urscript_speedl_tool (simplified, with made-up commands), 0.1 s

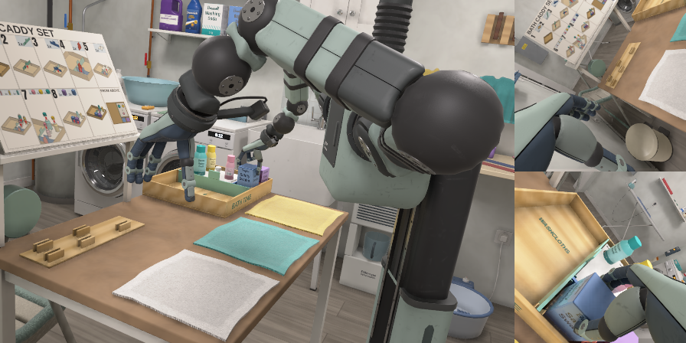R 19 379 1462, 1 100 1, -91 0 41, 49, tips 13 8 105, 20 70 105, 5 70 105, -8 36 47. L -106 195 612, 0 100 0, 77 0 -63, 81, tips 13 10 103, 18 -89 104, 3 -89 105, -11 -90 102. Base. Camera 480, 3 25 97, 99 -12 0

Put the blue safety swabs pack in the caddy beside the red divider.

right: speedl(in_tool([-0.001, -0.001, 0.025, 0.00, 0.00, 0.00]), a=5)
right: rq_move(146)
right: set_thumb([0.000, 0.000, 0.000])
right: set_index([0.000, 0.000, 0.000])
right: set_middle([0.000, 0.000, 0.000])
right: set_ring([0.000, 0.000, 0.000])
left: speedl(in_tool([0.000, 0.000, 0.000, 0.00, 0.00, 0.00]), a=5)
left: rq_move(0)
left: set_thumb([0.000, 0.000, 0.000])
left: set_index([0.000, 0.000, 0.000])
left: set_middle([0.000, 0.000, 0.000])
left: set_ring([0.000, 0.000, 0.000])
set_base([0.000, 0.000, 0.00])
